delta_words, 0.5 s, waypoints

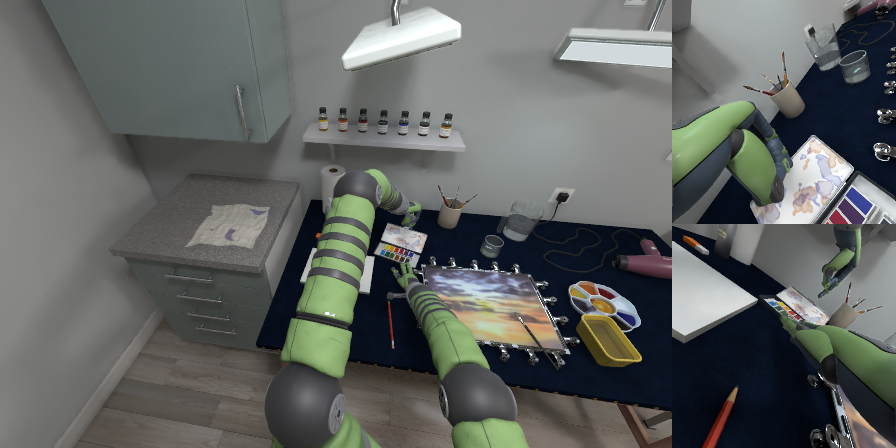R 251 876 631, 3 98 19, 15 -20 97, 31, tips 63 122 85, 27 162 112, 4 174 119. L 306 758 888, 13 98 15, -75 19 -64, 0, tips 22 -48 91, 15 -41 144, 6 -33 81. Camera 852, 0 64 77, 100 0 0

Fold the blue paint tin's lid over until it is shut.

R down 2 near 1 tipnear 1 close 2t500500500i500500500m500494506 L right 35 down 10 away 45 tipaway 3 ccw 23 tipright 4t500500501i500500500m500500500
